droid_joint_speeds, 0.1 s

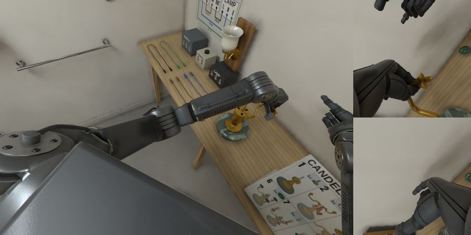R joints 7 33 -6 126 8 -60 143, 567 -261 1183, 85 52 -4, 43 -74 -51, 48, tips 13 -3 104, 13 79 104, 6 37 63, -8 34 56, -18 33 50. L joints 47 -4 -49 78 23 -61 2, 583 -143 1073, 24 -7 -97, -63 75 -21, 0, tips 14 -39 102, 20 -40 105, 4 -35 101, -8 -36 47, -18 -35 43. Torso joints 883. Base. Head 26 57. Camera 118 28 1539, 49 24 -84, 43 -90 0

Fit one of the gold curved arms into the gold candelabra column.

[-0.50, -0.25, -0.06, 0.25, -0.45, 0.16, 0.05, 0.60, 0.001, 0.031, -0.030, 0.000, -0.022, -0.002, 0.000, 0.000, 0.000, 0.000, 0.000, 0.000, 0.000, 0.000, 0.000, 0.00, 0.00, 0.00, -0.01, 0.00, 0.00, 0.00, 1.00, 0.000, 0.000, 0.000, 0.000, 0.000, 0.000, 0.000, 0.000, 0.000, 0.000, 0.000, 0.000, 0.000, 0.000, 0.000, 0.000, 0.000, 0.000, 0.00, 0.00, 0.00]
